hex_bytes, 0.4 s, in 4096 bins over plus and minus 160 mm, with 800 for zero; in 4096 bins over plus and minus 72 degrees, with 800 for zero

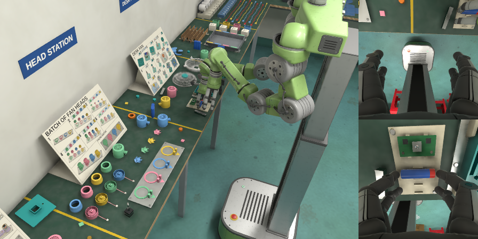R 178 1171 1564, 0 100 0, 38 0 92, 67, tips 18 -42 147, 18 41 147, -18 42 147, -18 -41 146. L 200 986 1349, 0 100 0, 37 0 93, 126, tips 18 74 147, 18 -74 147, -18 -74 147, -18 74 147. Base. Camera 1197, 2 64 77, 100 -3 0

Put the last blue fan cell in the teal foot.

800800800800800800A1A8018407FE8007917FE8007967FD80086A7FD800800800800800800000800800800800800800800800800800800800800800800
